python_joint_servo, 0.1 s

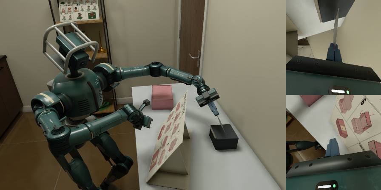R joints 98 28 -94 99 -66 52 -27, 442 53 139, -2 64 -77, 100 3 0, 0. L joints 95 42 -97 55 -41 36 -84, 734 251 188, 69 -58 -44, 72 48 50, 0. Torso joints 349. Base. Camera 937 -706 826, -49 72 -49, 84 53 -5
right.servo_j([1.712, 0.491, -1.639, 1.736, -1.154, 0.905, -0.471])
right.gripper.move(0.000)
left.servo_j([1.659, 0.727, -1.698, 0.960, -0.715, 0.633, -1.468])
left.gripper.move(0.000)
torso.move(0.349)
base.move(0.000, 0.000, 0.000)

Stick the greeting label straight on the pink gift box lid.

right.servo_j([1.713, 0.486, -1.640, 1.734, -1.155, 0.905, -0.468])
left.servo_j([1.656, 0.730, -1.695, 0.959, -0.713, 0.633, -1.472])
base.move(-0.002, 0.009, 0.024)
